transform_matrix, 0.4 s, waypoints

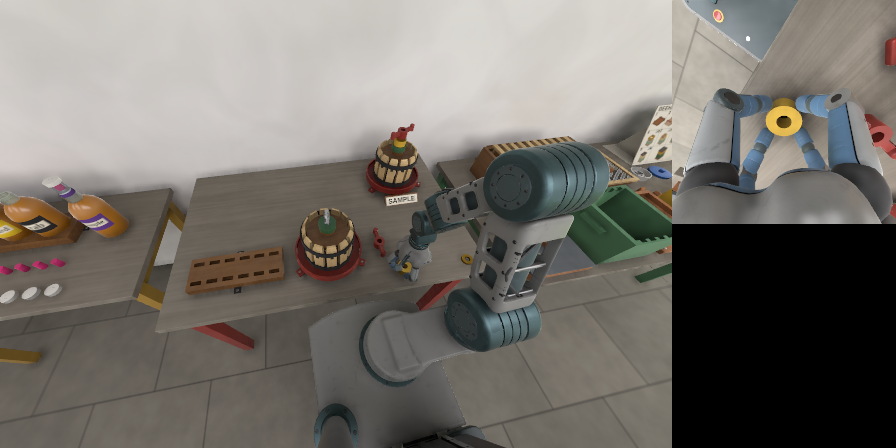R 301 -164 26, 0 0 -100, 99 -16 0, 49, tips 0 -34 158, 34 0 157, 0 34 157, -34 0 157. Base. Head -12 54. Camera 12 148 756, 58 -12 -81, -21 -98 0
matrix: 0.164 0.986 -0.003 0.301 0.986 -0.164 -0.002 -0.164 -0.002 -0.003 -1.000 0.026; gripper: 0.049; thumb: 0.000 -0.034 0.158; index: 0.034 0.000 0.157; middle: 0.000 0.034 0.157; ring: -0.034 0.000 0.157
base: 0.000 0.000 0.000
head: -0.209 0.942

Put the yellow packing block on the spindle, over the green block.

matrix: 0.165 0.986 -0.001 0.301 0.986 -0.165 -0.002 -0.164 -0.002 -0.001 -1.000 0.022; gripper: 0.029; thumb: 0.000 -0.027 0.156; index: 0.026 0.000 0.156; middle: 0.000 0.026 0.156; ring: -0.026 0.000 0.156
